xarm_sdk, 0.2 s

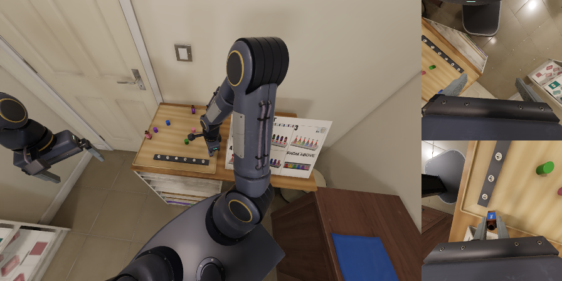R 355 -271 81, 0 1 -100, 96 -28 0, 20. L 413 167 324, 0 0 -100, 0 100 0, 110. Base. Head -35 55. Camera 32 -42 740, 47 -33 -82, -58 -82 0
right.set_servo_cartesian([354.6, -271.2, 80.5, -180.0, -0.3, 73.8])
right.set_gripper_position(153)
left.set_servo_cartesian([413.5, 167.0, 323.8, 180.0, -0.2, 180.0])
left.set_gripper_position(850)
base.move(0.0, 0.0, 0.0)
head.move(-35.2, 55.1)

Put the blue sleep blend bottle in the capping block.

right.set_servo_cartesian([362.6, -275.4, 129.5, -180.0, -0.3, 77.6])
right.set_gripper_position(0)
left.set_servo_cartesian([413.1, 167.0, 323.9, 180.0, -0.1, 180.0])
